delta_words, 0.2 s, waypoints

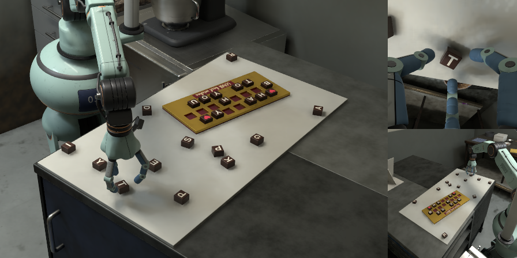R -150 993 1224, 0 100 1, 56 1 -83, 58, tips 0 -37 146, 32 18 147, -32 18 147. Base. Camera 1962, 2 56 83, 100 -3 0

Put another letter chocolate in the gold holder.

R right 0 tipaway 0 open 1t500500500i500500500m500500500 B500500500
